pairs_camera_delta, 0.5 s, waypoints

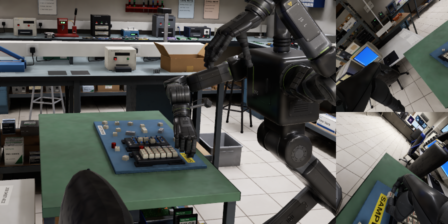R 71 155 1630, -4 97 25, 21 25 -94, 5, tips 18 32 107, 19 60 108, 6 43 69, -9 40 61, -20 39 55. L 160 -128 1229, -4 97 25, 96 -3 27, 96, tips 15 12 123, 21 -106 124, 4 -106 125, -13 -107 122, -28 -104 102. Base. Camera 589, 4 -97 -25

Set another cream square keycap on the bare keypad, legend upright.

R: position x=-105 y=-47 z=+59 rotation rx=+0.1 ry=-1.8 rz=-0.5 grip=-5 thumb thumb_x=+0 thumb_y=+6 thumb_z=-3 index index_x=+1 index_y=-6 index_z=-2 middle middle_x=+0 middle_y=+0 middle_z=-5 ring ring_x=+0 ring_y=+1 ring_z=-4 little little_x=-1 little_y=+1 little_z=-3 | L: position x=+0 y=+0 z=+0 rotation rx=-0.1 ry=+0.0 rz=+0.0 | base forward=+0 left=+0 turn_left=+0.0
